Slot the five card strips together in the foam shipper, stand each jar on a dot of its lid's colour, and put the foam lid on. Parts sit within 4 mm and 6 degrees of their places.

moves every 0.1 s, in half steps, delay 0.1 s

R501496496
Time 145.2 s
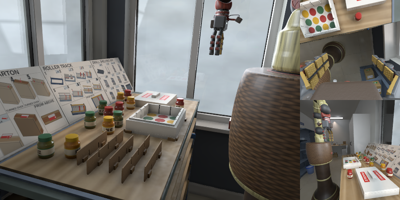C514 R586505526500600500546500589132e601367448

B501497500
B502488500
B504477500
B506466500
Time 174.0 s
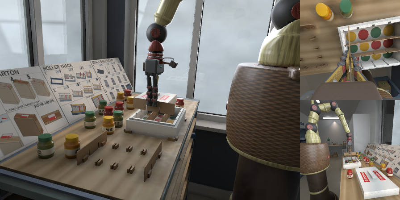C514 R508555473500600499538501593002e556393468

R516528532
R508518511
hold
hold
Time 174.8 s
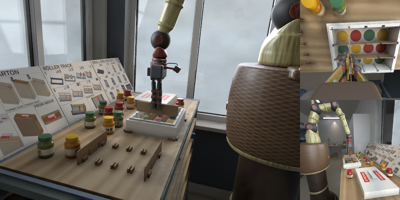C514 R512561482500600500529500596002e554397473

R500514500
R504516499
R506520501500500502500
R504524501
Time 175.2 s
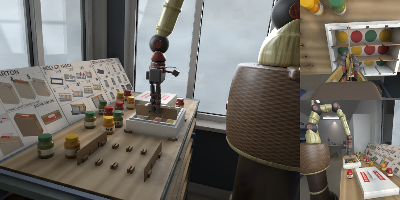C514 R511565481501600500530500596002e552400473

R502528502
R502532500
R502530500
R502522500
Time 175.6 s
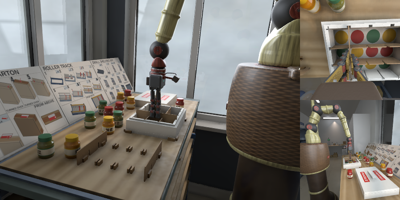C514 R511572482500600500530500596002e548405474

R504514499
R504506501
hold
hold
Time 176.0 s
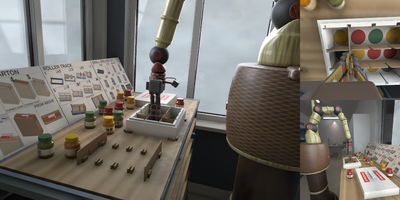C514 R511576481500600500530500596002e547409474

hold
R502496500500500500510
hold
hold
hold
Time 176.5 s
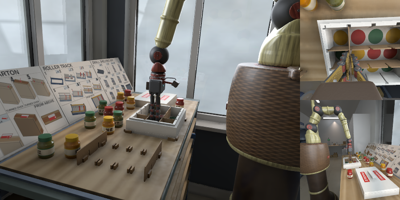C514 R511576481500600500530500596006e547409474

hold
hold
R502484502
R502458502
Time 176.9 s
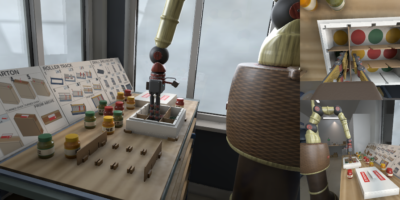C514 R511576481500600500530500596016e547408474

R501438496
R504428483
R502436457500490500506
R500454423500474498500
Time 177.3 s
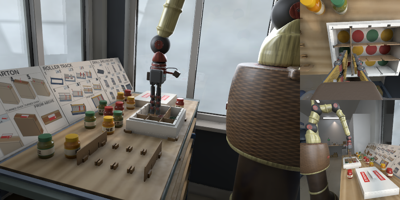C514 R511563479499600500529500596016e552400472

R498476395500452498500
R496490383500430498500
R498496385498416500500
R499498391498412500500
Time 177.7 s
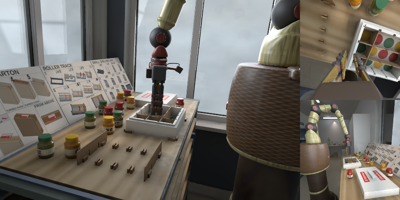C514 R510559457500600501489499599022e554395459

R500496397498412500500
R500496399498412500500
R498498393496414501500
R496500385498414498500
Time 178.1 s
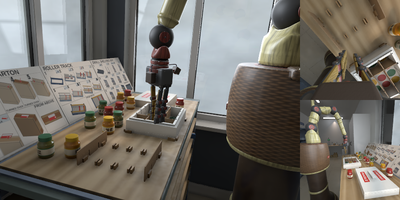C514 R510559435500600501432499573022e555395445

R498508385498424498500
R500518393498444500500
R501528419498466500500
R501532451
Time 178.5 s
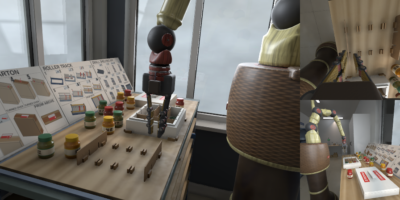C514 R509561414500600501407500536022e554399430

R502526482
R504512497496500501500
hold
hold
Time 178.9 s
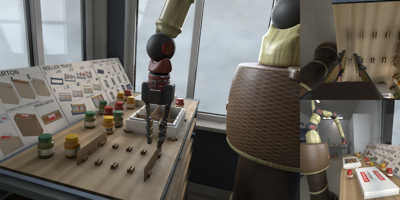C514 R509567407500600500405500530022e552404425

hold
R501516496
R499534492500500500492
R501544496
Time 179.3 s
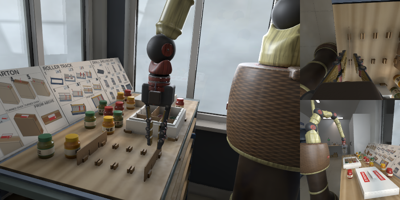C514 R509569406500600500405500530022e552405425

R500540498
R504534501
R504526501500498502484
R504512501
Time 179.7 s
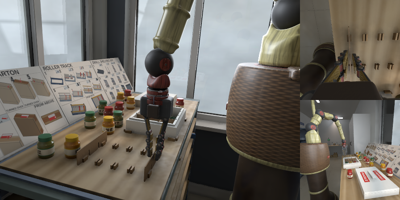C514 R508578406500600500405500530013e548413423

R504504501
hold
hold
R502470500
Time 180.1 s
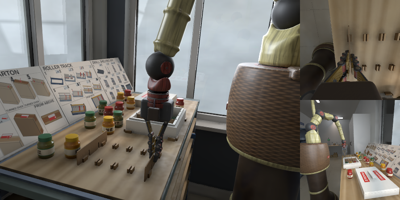C514 R509580406500600500404500529002e547414423

R502440500
R502412500
R505404505
R505412524
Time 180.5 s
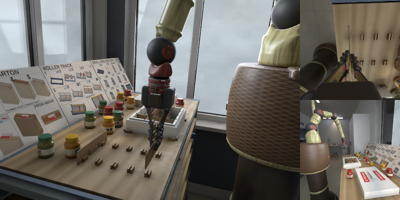C514 R508567406499600500404499529002e552406424

R504432546500504498500
R506456576500514498500
R508476600500526498500
R511488610502542500500
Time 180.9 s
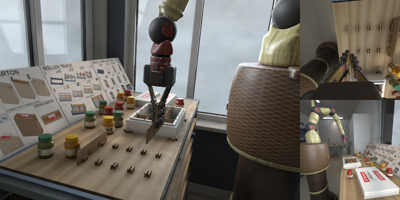C514 R510555418500600499407500536002e558394433

R513494607502554500500
R514496599502560500500
R512498591502562500500
R510498585502562500500
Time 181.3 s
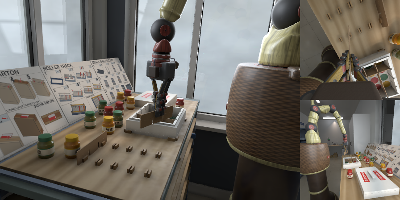C514 R511554440500600499427501569002e558391446

R509498583502562500500
R510496585502562500500
R510496585502562500500
R510496587502562500500
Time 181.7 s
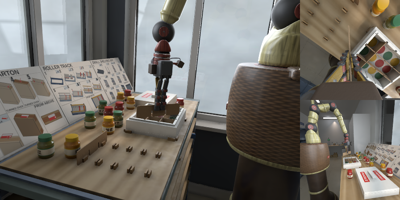C514 R513554455500600499459501591002e558391457

R510498589504562499500
R509498598502562500500
R510498604502558500500
R510506606502546500500
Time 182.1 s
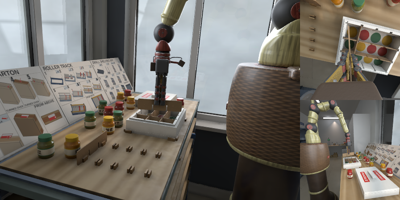C514 R515554478500600499509501600002e559391469

R512516599502532500500
R507526570502518500500
R503528538
R504520514
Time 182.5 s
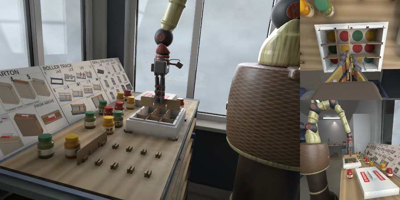C514 R516559495500600499530501595002e559394481

hold
hold
hold
R502506500
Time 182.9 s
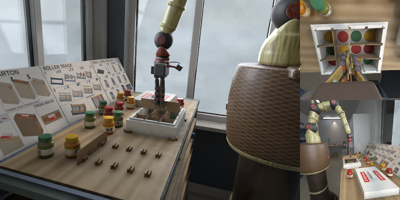C514 R516561496500600500529500596002e557396482

R502512500
R502516500
R502514500
R504516499
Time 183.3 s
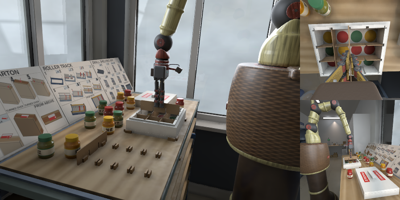C514 R516564496500600500529500596002e556398483

R504520501
R504526501
R502530502500500502500
R502530500
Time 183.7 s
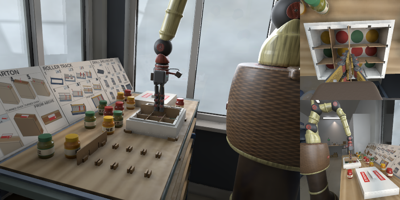C514 R516569496500600500529500596002e553402484

R502528500
R502522500
R504516501
R504506501
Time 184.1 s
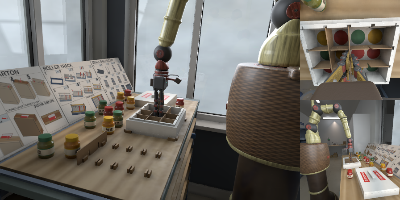C514 R516575496500600500529500596002e550407485

Re484506502
hold
hold
R502498500500500500510
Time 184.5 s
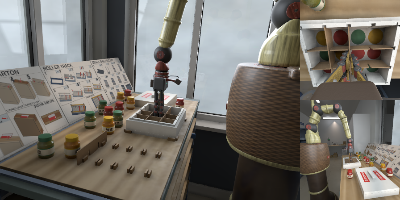C514 R516576496500600500529500596002e549408485

hold
hold
hold
hold
hold
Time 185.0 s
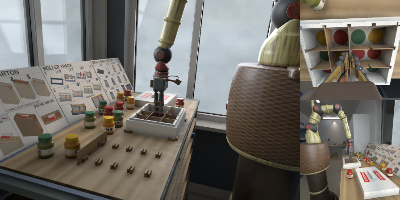C514 R516576496500600500529500596012e549408485

R502492502
R502472502
R502448500
R495432493
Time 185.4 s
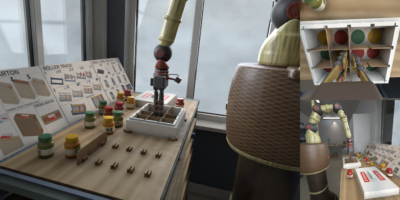C514 R516573496500600500529500596016e550406485

R487432480500498500506
R464446456500488500500
R444464431500476498500
R430484413500458498500
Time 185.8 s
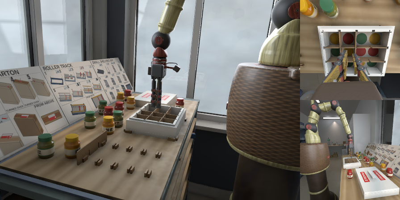C514 R512561491499600500526500597016e555397479

R422494404500442500500
R422498402498430500500
R422496402498422500500
R422496402498418502500
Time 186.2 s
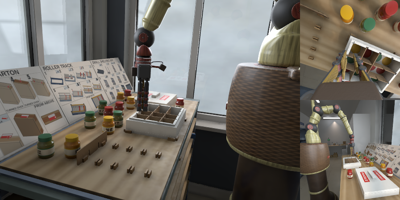C514 R494560469501600501480499598022e548399466

R422496402498416502500
R422496402498416500500
R420496402498418500500
R422498404498428500500
